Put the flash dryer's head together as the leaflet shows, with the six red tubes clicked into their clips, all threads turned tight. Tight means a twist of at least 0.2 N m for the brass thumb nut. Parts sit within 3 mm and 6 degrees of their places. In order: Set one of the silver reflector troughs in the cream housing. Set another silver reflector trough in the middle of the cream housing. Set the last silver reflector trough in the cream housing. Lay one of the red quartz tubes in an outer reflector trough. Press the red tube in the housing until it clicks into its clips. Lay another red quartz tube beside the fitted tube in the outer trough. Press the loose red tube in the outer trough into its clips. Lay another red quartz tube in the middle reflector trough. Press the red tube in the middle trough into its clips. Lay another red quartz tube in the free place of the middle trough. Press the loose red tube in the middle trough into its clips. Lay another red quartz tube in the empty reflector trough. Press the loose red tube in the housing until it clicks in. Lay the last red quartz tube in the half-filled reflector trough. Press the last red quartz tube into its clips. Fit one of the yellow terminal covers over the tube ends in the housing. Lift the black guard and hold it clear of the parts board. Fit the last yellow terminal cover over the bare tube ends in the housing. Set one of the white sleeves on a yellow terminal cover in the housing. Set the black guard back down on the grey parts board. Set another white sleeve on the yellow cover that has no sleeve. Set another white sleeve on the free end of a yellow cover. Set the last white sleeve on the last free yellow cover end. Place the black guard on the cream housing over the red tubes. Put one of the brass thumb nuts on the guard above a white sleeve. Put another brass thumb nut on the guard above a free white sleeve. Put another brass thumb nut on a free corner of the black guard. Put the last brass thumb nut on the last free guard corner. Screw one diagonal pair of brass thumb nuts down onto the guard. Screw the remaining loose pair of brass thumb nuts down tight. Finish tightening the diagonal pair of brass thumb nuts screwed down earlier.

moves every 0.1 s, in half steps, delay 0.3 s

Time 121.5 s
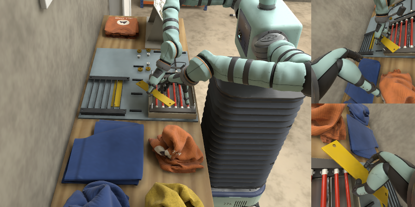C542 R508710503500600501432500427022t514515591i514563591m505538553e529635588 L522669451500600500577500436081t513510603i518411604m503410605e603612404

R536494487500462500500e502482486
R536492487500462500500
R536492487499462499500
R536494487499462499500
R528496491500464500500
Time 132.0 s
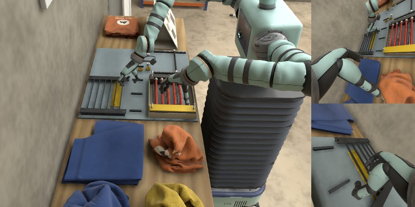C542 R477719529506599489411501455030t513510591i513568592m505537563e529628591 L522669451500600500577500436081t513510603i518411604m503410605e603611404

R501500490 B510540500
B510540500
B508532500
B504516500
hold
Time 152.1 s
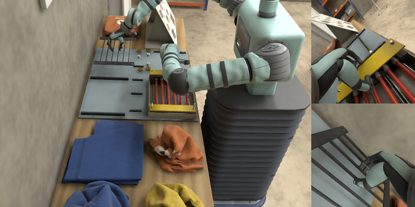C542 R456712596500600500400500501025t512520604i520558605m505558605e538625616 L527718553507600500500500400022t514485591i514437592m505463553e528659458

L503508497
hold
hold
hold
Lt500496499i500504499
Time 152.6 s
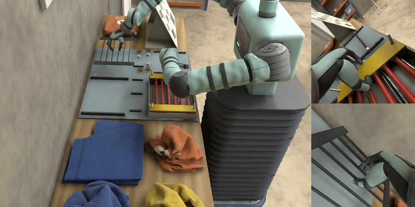C542 R456712596500600500400500501025t512520604i520558605m505558605e537625616 L527722553507600500499500400022t514485591i514437592m505463553e529662458

Lt499500500i500501500
Lt500501500i500499500
Lt500502500i500498500
Lt500503500i500497500
Rt504527490m500488496 Lt498504500i499495500m500501504
Lm500500505
Lt499502500m500500505
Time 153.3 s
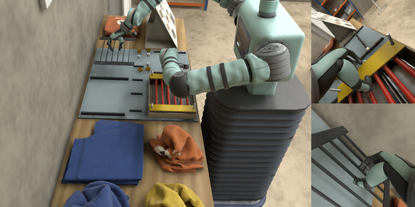C542 R456712596500600500400500501025t512520604i520558605m505558605e537625616 L527722553507600500500500400023t513486591i514437592m505463553e529662458

Lt501501500m500500505
Lm500500504
L503484500
L503464500500496500500
L503460503500488500500m500500501
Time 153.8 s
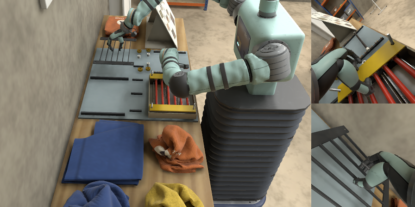C542 R456712596500600500400500501025t513520604i520558605m505558605e537625616 L527722553507600500500500400029t512490591i513432592m505463559e529662458

L502474504499478501500
L503488503499470501500
L503494503500466503500
L502496504500466503500
L502496507500468503500
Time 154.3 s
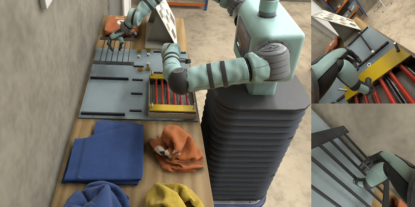C542 R456712596500600500400500501025t513520604i520558605m505558605e538625616 L527716554506600500509500400030t513490591i513432592m505463562e527658458

L503496506500472503500
L503496503501478501500
L501498501500486500500
L503498500500494500500
hold
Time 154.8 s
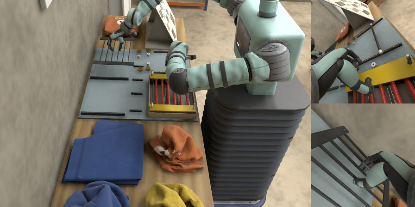C542 R456712596500600500400500501025t513520604i520558605m505558605e537625616 L526716556504600502540500408030t513490591i513432592m505463562e528661460

L503496497
hold
Li500499501
Lt501503506i501494507m500499509
Lt501510511i502487512m499490527
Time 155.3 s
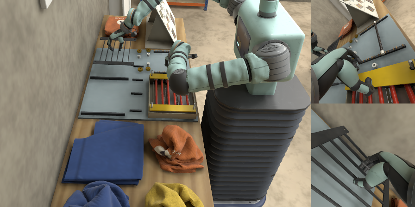C542 R456712596500600500400500501025t513520604i520558605m505558605e537625616 L526716556504600502544500410030t513490591i513432592m505463562e528661461

Lt499517512i505483511m499465540
Lt500517507i505489506m500454533
Lt500510501i505497501m501458515
Lt500505499i503498500m501476502
hold
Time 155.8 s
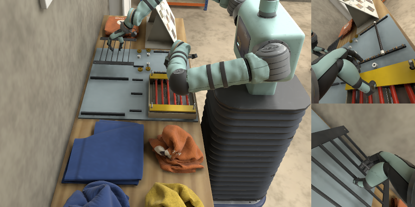C542 R456712596500600500400500501025t513520604i520558605m505558605e537625616 L526716556504600502544500410051t514500602i515417604m504454590e528661461

Lm501496499
hold
hold
L501496501500490500500t500494501i500508501m500506500
L502496504499478501500t500489501i500514501m500511500
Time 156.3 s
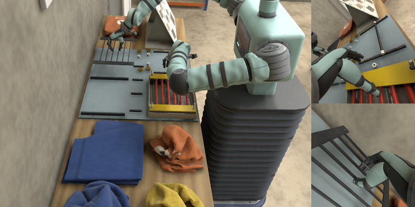C542 R456712596500600500400500501025t513520604i520558605m505558605e537625616 L526716556504600502544500410081t513511603i520411604m505411605e528661461

L503494506500470503500t500487501i500513500m500512500
L503494506500468503500t500487500i500511500m500512500
Rt502527490 L502494507499466501500t500487500i500512500m500512500
L502496507499466501500t500487500i500512500m500512500
L502496507499466501500t500487500i500512500m500512500
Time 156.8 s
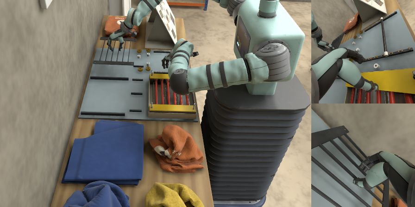C542 R456712596500600500400500501025t513520604i520558605m505558605e537625616 L526716557503600502561500421060t513497604i520427605m506424605e529663464

L502496504499466501500t500489500i500505500m500511500
L503496506499466501500t500497500i500505500m500505500
L503496506499466501500t500497500m500504500
L502496504499466504500t500499500i500502500m500501500e510502534
L503498503499466504500t500494499i500503499m500504499
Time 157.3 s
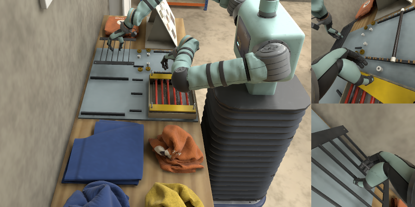C542 R456712596500600500400500501025t513520604i520558605m505558605e537625616 L526715559502600501581499442029t513481605i520440605m505440605e531665470

L503498503499468501500t500499500i500501500m500501500
L502500504500474500500t500499500i500499500e507492531
L502510504500484500500i500499500e499478524
L502518504i500499500e496476519
L501512501e498486511
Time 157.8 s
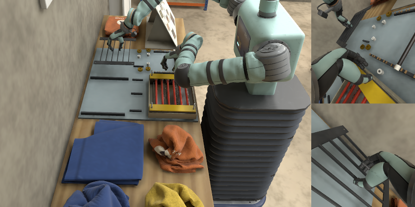C542 R456712596500600500400500501025t513520604i520558605m505558605e537625616 L526716561500600500595500470022t513478604i520444605m505443605e535667479

hold
L503496497
hold
L504500498
L507514504
L507528510
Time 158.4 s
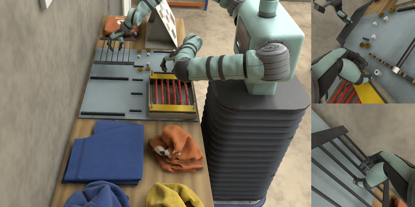C542 R456712596500600500400500501025t513520604i520558605m505558605e537625616 L525719562500600500597500474023t513479604i520443605m505443605e534663483

L506528508
L506524505499502501500
L504522501
L504518498
L504508498
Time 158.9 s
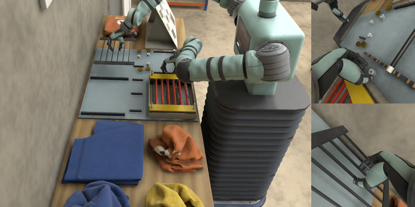C542 R456712596500600500400500501025t513520604i520558605m505558605e537625616 L526724564500600500597500474023t513479604i520443605m505443605e536666485

hold
hold
Lt500497500i500502500m500503500
Lt500495500i500504500m500505500
Li500504500m500505500
Lt500496500i500504500m500505500
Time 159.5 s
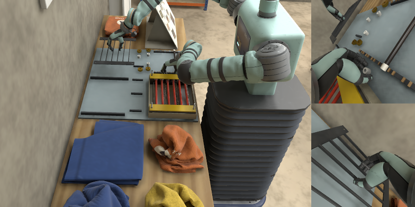C542 R456712596500600500400500501025t513520604i520558605m505558605e537625616 L527728564500600499596500473023t513479604i520443605m505443605e538668486

Lt500496500i500504500m500505500
Lt500496500i500505500m500505500
Lt499501500i500505500m500500499
Li500505500m500499499
Lt500494498i500501499m500504498
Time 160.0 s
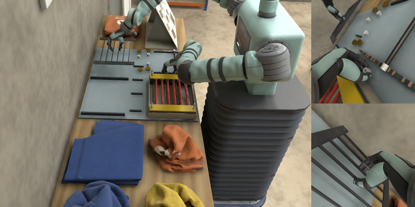C542 R456712596500600500400500501025t513520604i520558605m505558605e537625616 L527728564500600499596500473012t513473605i520449605m506449606e538668486

Lt501485496i499503498m499507498
Lt502486496
Lt502486496i499504499m499507498
Lt501487496m500508497
Li499505498
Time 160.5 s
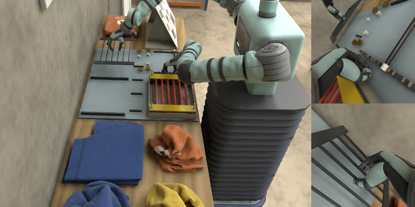C542 R456712596500600500400500501025t513520604i520558605m505558605e537625616 L527728564500600499596500473008t513471604i520451605m505450605e538668486

Lm500509496
L503492497
L508468494500502500500
L521440489500506500500e480468489
L547430476501514501500t499487495e472456480
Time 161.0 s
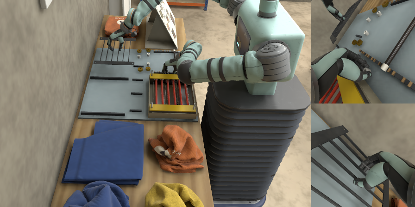C542 R456712596500600500400500501025t513520604i520558605m505558605e537625616 L527728564500600499596500473007t514471604i520452605m505450606e538668486

L572432463500522500500t499485494i499505498m500510495e474460473
L582436459500526500500t500483494i499506498m499511495e478468474
L581442460500526500500t500482493
L561470470499518499500m499512494
L539500482499510499500t500483493
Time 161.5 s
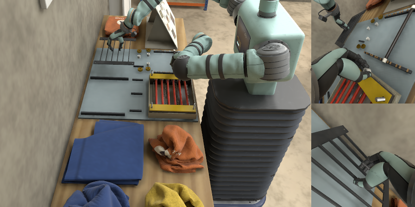C542 R456712596500600500400500501025t513520604i520558605m505558605e537625616 L538713559499600500592501461007t514471604i520452604m506450606e533660481

L519506491499506499500t499486495i499504499m500511495
Lt499489496i499503499m500510495
hold
hold
L504500498
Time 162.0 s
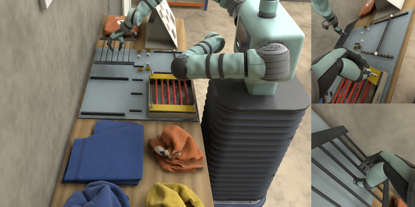C542 R456712596500600500400500501025t513520604i520558605m505558605e537625616 L549709554500600500587500450006t514470604i520452605m505450606e531658478

Rt504527490i499486496m499487495 L504502498496500502500
L503504500
L503504500
L504504498
L503504497
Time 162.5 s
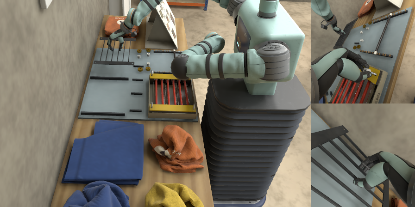C542 R456712596500600500400500501025t513520604i520558605m505558605e537625616 L549710554499600498587500450007t514471604i520452605m505450605e531658479

L503502497
L503502497
L503504497
L503506497t498488496i500502499
L501508499
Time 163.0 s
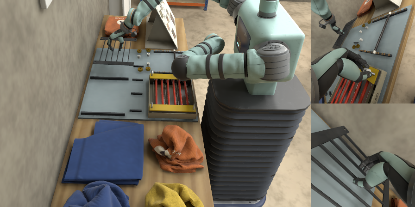C542 R456712596500600500400500501025t514520604i521558605m505558605e537625616 L549712554499600498587500450007t514471604i520452605m505451605e531659479

L501508499
L503508497
L503508497
L501508499i499502500
L501506499
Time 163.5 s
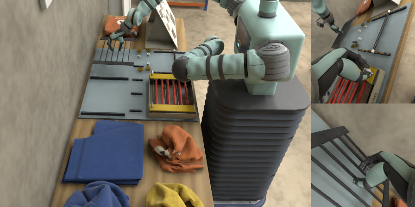C542 R456712596499600500400499501025t514520604i521558605m505558605e537625616 L549715554499600498587500450007t513471604i520452604m505451605e532661479

L503506497
L503508497
L501506499
hold
Rt502527490 L503498497
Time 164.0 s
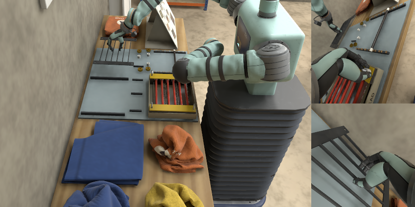C542 R456712596500600500400500501025t514520604i521558605m505558605e537625616 L549717554499600498587500450007t513471604i520452605m505451605e532662479

Lt498485495i499503499m499510495
Lt498487496i500502499
Lt499494498i500501500m500505498
Lt501500500i500499500m501500500
Lt500501500m501499500
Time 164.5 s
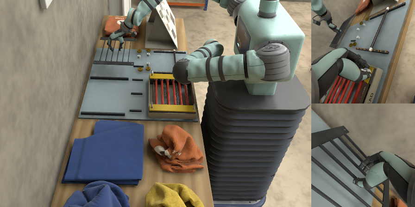C542 R456712596500600500400500501025t513520604i521558605m505558605e537625616 L549718554499600498587500450007t513471604i520453605m505451605e532663479

Lt500501500i500498500m500498500
Lt500502500i500497500m500498500
Lt500503500i500497500m500497500
Lt500504500i500496500m500496500
Lt500502500i500496500m500497500
hold
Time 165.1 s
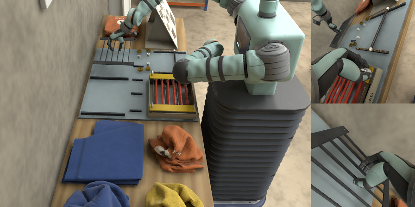C542 R456712596500600500400500501025t513520604i521558605m505558605e537625616 L549718554499600498587500450012t513474605i520450605m505448605e532663479

Lt499500500
hold
hold
R503498465 L495468490
R500502429 L485442478
R497504407 L466442455500502500500
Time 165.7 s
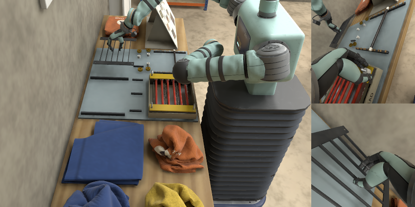C542 R456712596500600500400500501025t513520604i521558605m505558605e537625616 L549718554499600498587500450019t513477605i520445605m505445605e532663479

R495506397500500500500e468514446 L447452431500504500500
R495506391e467518439 L439458422500504500500
R496506393499500501500e469518436 L438460420500504500500
R498506394e474520434 L439460422500504500500
R498506394e475522427 L441460423500504500500
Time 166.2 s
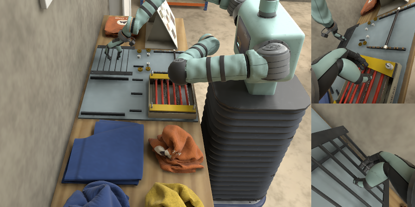C542 R455714575500600500400500501025t513520604i521558605m505558605e532627607 L540706543499600498586500448019t513477605i520445605m505445605e527655467

R496506395e479524423 L446462420499504501500
R496506395497498500500e483528421 L452462414500504500500
R496506395e489532418 L459460409500504500500
R498506400e493536417 L465462405500504500500
R500504418e497534429 L474464405500504500500
